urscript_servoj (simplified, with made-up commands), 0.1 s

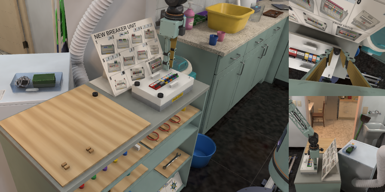R joints -3 37 111 0 32 -7, 748 38 928, 0 0 -100, 17 -99 0, 33. Torso joints 126. Base. Camera 85 1038 1511, 52 -65 -55, -75 -65 6
servoj([-0.0509, 0.6542, 1.9306, 0.0055, 0.5547, -0.1263])
rq_move(207)
set_torso([0.126])
set_base([0.000, 0.000, 0.0000])

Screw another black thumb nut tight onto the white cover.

servoj([-0.0506, 0.6552, 1.9290, 0.0063, 0.5567, -0.4762])
rq_move(208)
